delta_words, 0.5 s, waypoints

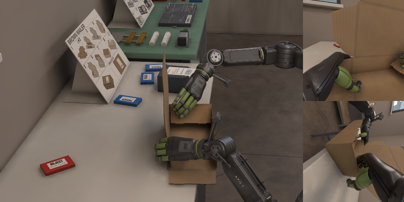R 75 870 1634, -68 73 -2, -5 -7 -100, 64, tips 15 18 124, 20 102 125, 4 90 125, -13 88 122, -28 91 109. L 33 899 1408, -25 67 70, 95 30 6, 61, tips 16 -8 121, 21 -84 126, 4 -84 125, -13 -85 121, -28 -88 109. Base. Camera 1724, -2 45 89, 100 4 0

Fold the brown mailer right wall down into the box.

R left 1 down 1 near 8 tipleft 1 close 11t500505500i501494501m500494500r500500499l500500500 L down 18 away 1 tipright 1 open 7t481507497i500500499m500501500r501500500l502504501 B500500500
